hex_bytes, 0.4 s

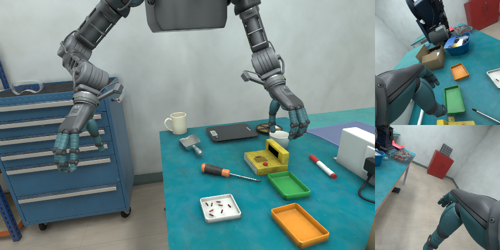R -277 268 515, 7 99 -11, -26 -9 -96, 96, tips 15 -12 123, 21 106 124, 4 106 125, -13 107 122. L 268 276 621, -5 100 -8, -45 4 89, 55, tips 15 -12 124, 21 -81 126, 4 -82 125, -12 -82 122. Base. Camera 1196, -2 35 93, 100 6 0

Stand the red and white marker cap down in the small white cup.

8008008008008008000008008008008008008008008008008008008004AC6E98878A780921F9258007E28008008267F88008257FF800825801800800800
